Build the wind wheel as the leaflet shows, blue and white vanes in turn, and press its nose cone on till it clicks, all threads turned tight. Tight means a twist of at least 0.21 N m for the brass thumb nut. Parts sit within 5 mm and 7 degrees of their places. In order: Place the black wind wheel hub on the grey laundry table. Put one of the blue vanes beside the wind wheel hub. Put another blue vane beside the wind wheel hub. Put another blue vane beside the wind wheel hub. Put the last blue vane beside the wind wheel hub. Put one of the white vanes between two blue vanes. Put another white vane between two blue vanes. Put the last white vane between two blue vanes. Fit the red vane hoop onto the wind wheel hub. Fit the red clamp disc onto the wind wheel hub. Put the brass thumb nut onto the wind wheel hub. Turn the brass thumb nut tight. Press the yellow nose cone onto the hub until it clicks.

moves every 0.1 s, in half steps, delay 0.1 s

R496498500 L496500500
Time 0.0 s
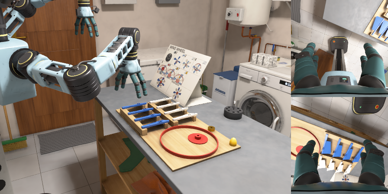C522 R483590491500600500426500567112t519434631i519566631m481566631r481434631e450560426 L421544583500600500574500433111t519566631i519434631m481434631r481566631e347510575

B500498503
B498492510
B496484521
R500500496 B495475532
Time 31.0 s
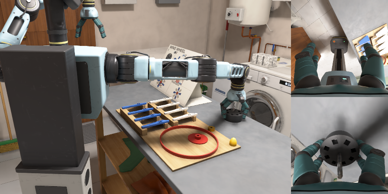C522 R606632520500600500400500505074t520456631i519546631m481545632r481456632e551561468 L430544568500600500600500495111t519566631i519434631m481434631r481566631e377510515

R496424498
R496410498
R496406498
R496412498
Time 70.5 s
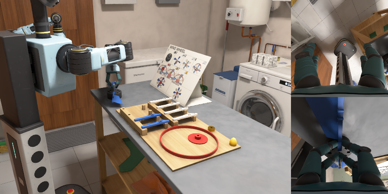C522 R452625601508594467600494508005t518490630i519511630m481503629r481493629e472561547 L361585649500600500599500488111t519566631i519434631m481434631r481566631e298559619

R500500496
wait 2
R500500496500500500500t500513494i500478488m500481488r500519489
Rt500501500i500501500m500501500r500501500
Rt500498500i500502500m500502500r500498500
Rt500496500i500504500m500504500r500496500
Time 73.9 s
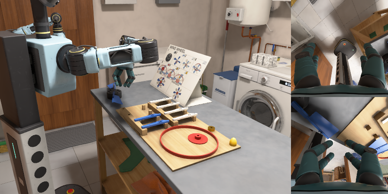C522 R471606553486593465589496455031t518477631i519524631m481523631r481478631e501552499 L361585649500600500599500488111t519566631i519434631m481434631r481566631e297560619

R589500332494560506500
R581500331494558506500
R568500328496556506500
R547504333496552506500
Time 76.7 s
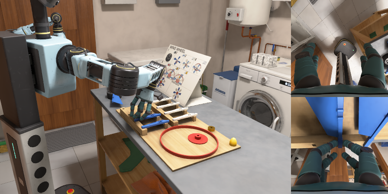C522 R489624498462590478544497410010t518489632i519515631m481513631r481487631e480562441 L361584649500600500599500488111t519566631i519434631m481434631r481566631e298560619

R500506498t500500499i500501500m500495500r500506500
Rm500495500r500506500
Rm500495500
Rt500512495i500483493m500486493r500514492
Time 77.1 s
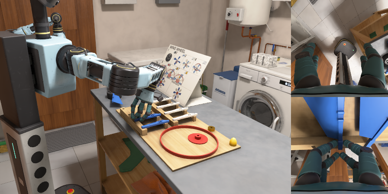C522 R489625498462590478545497411011t518489631i519516631m481508631r481493632e481562441 L361585649500600500599500488111t519566631i519434631m481434631r481566631e298560619

Rt501522488i500468482m500472481r500528480
Rt501529482i500459471m500463469r500537468
Ri500460472r500536470
Rt500527483m500465471
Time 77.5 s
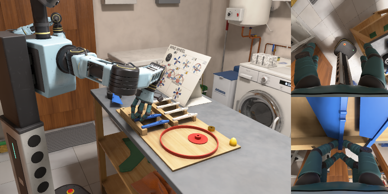C522 R489625498462590478545497411005t519492630i519513631m481505630r481496630e481562441 L361585649500600500599500488111t519566631i519434631m481434631r481566631e298560619

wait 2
R500494498
R498488498
R498476498
R498460500
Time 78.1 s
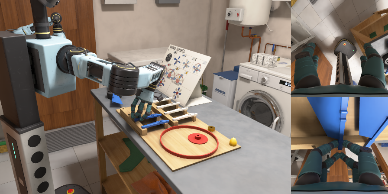C522 R489624498462590478545497411005t519492630i519513631m481505630r481496630e480562441 L361585649500600500599500488111t519566631i519434631m481434631r481566631e298559619

R500442500
R500426506
R500420528500502498500
R500422558502506498500
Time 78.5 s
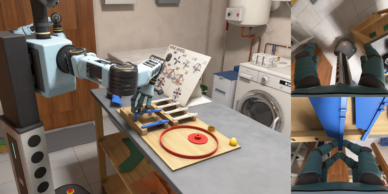C522 R489615499462590478544497410005t519492630i519513631m481505630r481496630e480562440 L361584649500600500599500488111t519566631i519434631m481434631r481566631e298560619

R495436600502512496500
R489454638504516494500
R471472660505518492500e575468611
R451484671507520490500e570466623
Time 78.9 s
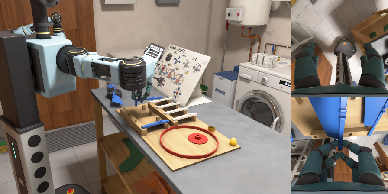C522 R489606514463591481539497408005t519492630i519513631m481505630r481496630e487560449 L361584649500600500599500488111t519566631i519434631m481434631r481566631e298559619

R432492672507522490500e560462628
R421496669509524489500
R419498669507524488500
R421498671507524488500
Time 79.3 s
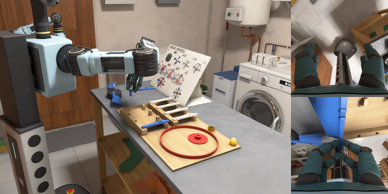C522 R480604541467593487529497404005t519492630i519513631m481505630r481496630e498555469 L361585649500600500599500488111t519566631i519434631m481434631r481566631e298559619

R428498676507524488500
R432500678509524489500e495474668
R438502676509522489500
R443504669509522491500
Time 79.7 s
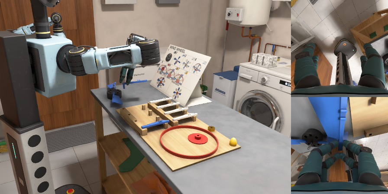C522 R470604568471596492517497401005t519492630i519513631m481505630r481496630e501551494 L361585649500600500599500487111t519566631i519434631m481434631r481566631e298559619

R452516643507518490500
R463530610507516492500t500526484i501460471
R477546569
R488552535
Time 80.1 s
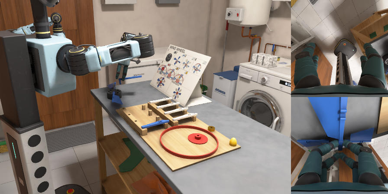C522 R463607590475597496508498400005t519492630i519513631m481505630r481496630e496549516 L361585649500600500599500488111t519566631i519434631m481434631r481566631e298559619

R497546512i501460471
R500534502i501460471
Ri501460471
R500508498i501460471
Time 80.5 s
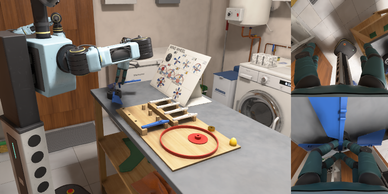C522 R462614593476597498506499400005t519492630i519513631m481505630r481496630e494552520 L361585649500600500599500487111t519566631i519434631m481434631r481566631e297559619

Ri501460471
Ri501460471
Ri502460471
Ri502460471
Rt499526484i502460471
Ri502460471
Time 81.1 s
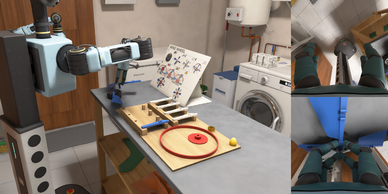C522 R462615593476597499506500400005t519492630i519513631m481505630r481496630e495553520 L361585649500600500599500488111t519566631i519434631m481434631r481566631e297559619

Ri502460471
Ri502460471
Rt501526484i502460471
Ri502460471
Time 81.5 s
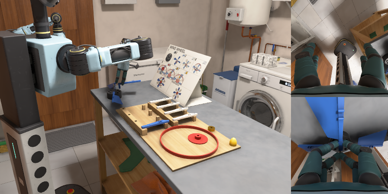C522 R462615593476597498506500400005t518492630i519513631m481505630r481496630e495553520 L361585649500600500599500488111t519566631i519434631m481434631r481566631e297559619

Ri502460471
R500498496i502460471
Ri502460471
Ri502460471
Ri502460471
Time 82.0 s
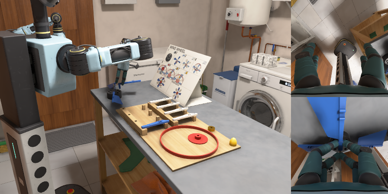C522 R462615593476597498506500400005t518492630i519513631m481505630r481496630e495553520 L361585649500600500599500488111t519566631i519434631m481434631r481566631e297559619

Ri502460471
Ri502460471
Ri502460471
R500502498498500500500i502460470
R500508498496498498500i502460470
R500514498494496498500i502460470
R500516500494496498500i502460470
R498516500i502460470
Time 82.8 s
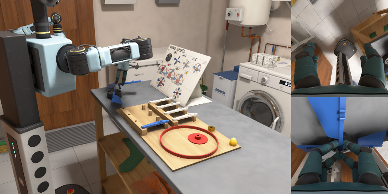C522 R462616593477597497507498400005t518492630i519513630m481505630r481496630e494553521 L361585649500600500599500488111t519566631i519434631m481434631r481566631e297559619

R498516498i502460470
R500514496500500502500i502460470
R498514496500500504500i502460470
R498514496499500508500i502460470
